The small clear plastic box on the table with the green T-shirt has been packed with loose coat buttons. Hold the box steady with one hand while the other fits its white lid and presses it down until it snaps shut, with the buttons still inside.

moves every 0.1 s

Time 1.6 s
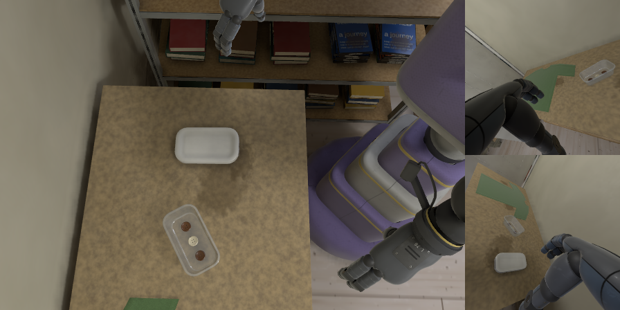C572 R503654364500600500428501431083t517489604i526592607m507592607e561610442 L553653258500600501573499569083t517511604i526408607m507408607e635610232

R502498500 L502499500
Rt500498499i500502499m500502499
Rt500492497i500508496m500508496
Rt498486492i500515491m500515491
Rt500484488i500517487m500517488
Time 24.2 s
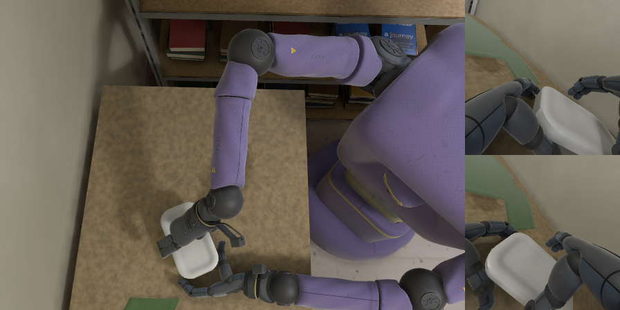C572 R473718270499600501409499458083t517474595i526608596m507608596e508654353 L480728255432527568569490572083t515527595i526398601m507398601e600706241

R501480501i500498501m500498501 L512493486501496500500t501496503e511507484
R501476500i500499501m500499501 L513490484501496500500t501495504e512507484
R501467500 L514481480500495500500e513502480
R502464500 L514474479500494500500t500498501e511495478
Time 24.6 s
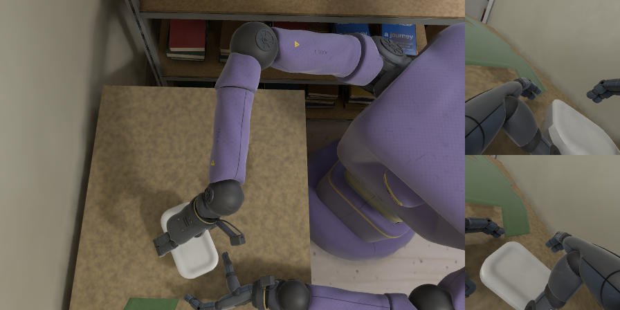C572 R473707270499600500409499459083t516474595i526607597m507607597e510650354 L484723248428527564564489576083t517522598i526398601m507398601e606709233

R502466500 L511468484500494500500e508486480
R501474500 L507471491500495500500e503482486
R501483500 L504478497500496500500e500485493
R501489500 L502485499e498491498
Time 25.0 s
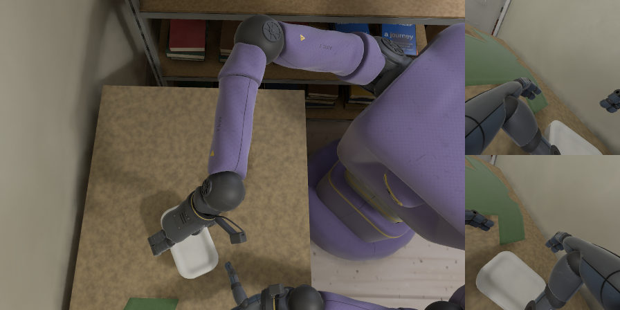C572 R473696270499600500409499459083t516474595i526607597m507607597e512646355 L487712242423527558558489581083t517521599i526398601m507398601e608703226

R502495501 L502493501500499500500e498496501
Le498499501
hold
hold
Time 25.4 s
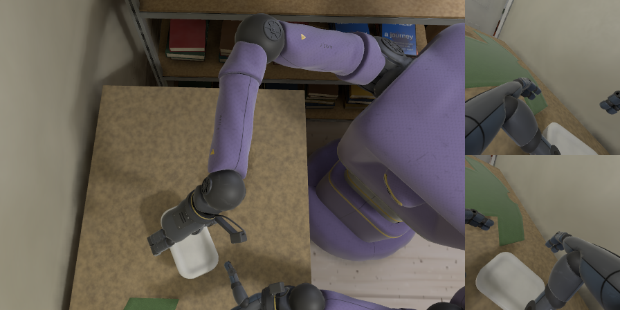C572 R473695270499600501409499459083t516474595i526607597m507607597e512646355 L487710243423527557557489582083t517521599i526398601m507398601e608702226

hold
hold
hold
hold
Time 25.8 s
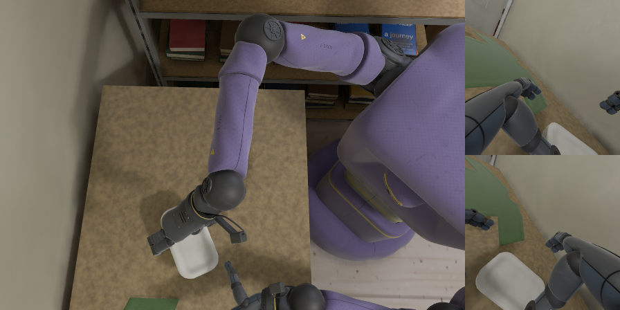C572 R473695270499600501409499459083t516474595i526607597m507607597e512646355 L487710243423527557557489582083t517521599i526398601m507398601e608702226

hold
hold
hold
hold
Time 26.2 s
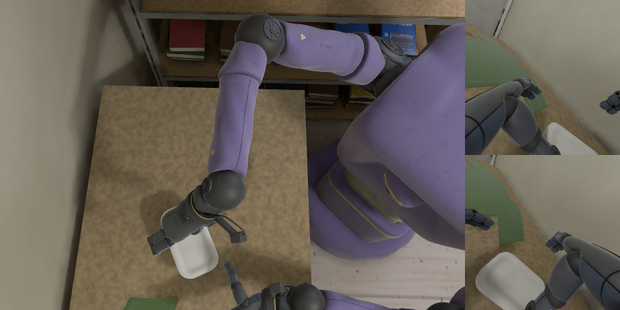C572 R473695270499600501409499459083t516474595i526607597m507607597e512646355 L487710242423527557557489582083t517521599i526398601m507398601e608702226

done
